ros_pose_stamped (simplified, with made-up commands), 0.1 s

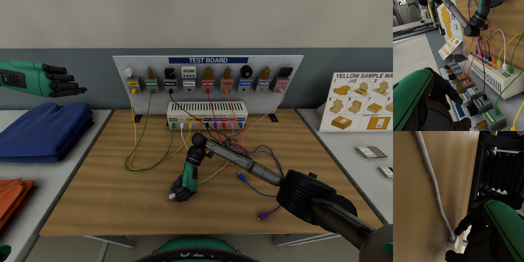R 303 81 15, -27 75 -61, -92 -38 -6, 15, tips 15 26 124, 15 67 126, 6 44 74, -10 40 66, -22 39 60. L 491 358 350, 83 -27 -49, 34 94 6, 12, tips 16 -28 124, 15 -65 126, 6 -43 74, -10 -40 66, -21 -39 59. Base. Head 0 43. Camera 109 0 566, 69 0 -73, 0 -100 0
right_pose: {position: {x: 0.3028, y: 0.0807, z: 0.0149}, orientation: {x: -0.752, y: 0.487, z: 0.351, w: 0.270}}
right_gripper: {position: 0.0150}
right_thumb: {thumb_x: 0.0152, thumb_y: 0.0256, thumb_z: 0.1243}
right_index: {index_x: 0.0151, index_y: 0.0674, index_z: 0.1255}
right_middle: {middle_x: 0.0064, middle_y: 0.0439, middle_z: 0.0743}
right_ring: {ring_x: -0.0096, ring_y: 0.0400, ring_z: 0.0656}
right_little: {little_x: -0.0217, little_y: 0.0391, little_z: 0.0596}
left_pose: {position: {x: 0.4912, y: 0.3578, z: 0.3495}, orientation: {x: 0.165, y: 0.848, z: -0.060, w: 0.499}}
left_gripper: {position: 0.0116}
left_thumb: {thumb_x: 0.0155, thumb_y: -0.0277, thumb_z: 0.1240}
left_index: {index_x: 0.0152, index_y: -0.0655, index_z: 0.1256}
left_middle: {middle_x: 0.0065, middle_y: -0.0432, middle_z: 0.0741}
left_ring: {ring_x: -0.0099, ring_y: -0.0403, ring_z: 0.0662}
left_little: {little_x: -0.0210, little_y: -0.0392, little_z: 0.0594}
base: {forward: 0.0000, left: 0.0000, turn_left: 0.000}
head: {pan: 0.000, tilt: 0.752}

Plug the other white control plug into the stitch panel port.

right_pose: {position: {x: 0.3030, y: 0.0808, z: 0.0136}, orientation: {x: -0.750, y: 0.490, z: 0.350, w: 0.272}}
right_gripper: {position: 0.0086}
right_thumb: {thumb_x: 0.0152, thumb_y: 0.0306, thumb_z: 0.1243}
right_index: {index_x: 0.0151, index_y: 0.0624, index_z: 0.1255}
right_middle: {middle_x: 0.0064, middle_y: 0.0439, middle_z: 0.0742}
right_ring: {ring_x: -0.0096, ring_y: 0.0400, ring_z: 0.0657}
right_little: {little_x: -0.0216, little_y: 0.0391, little_z: 0.0596}
left_pose: {position: {x: 0.4914, y: 0.3580, z: 0.3493}, orientation: {x: 0.165, y: 0.849, z: -0.060, w: 0.499}}
left_gripper: {position: 0.0117}
left_thumb: {thumb_x: 0.0159, thumb_y: -0.0272, thumb_z: 0.1240}
left_index: {index_x: 0.0159, index_y: -0.0655, index_z: 0.1256}
left_middle: {middle_x: 0.0065, middle_y: -0.0433, middle_z: 0.0743}
left_ring: {ring_x: -0.0100, ring_y: -0.0409, ring_z: 0.0656}
left_little: {little_x: -0.0216, little_y: -0.0389, little_z: 0.0598}
base: {forward: 0.0000, left: -0.0001, turn_left: 0.000}
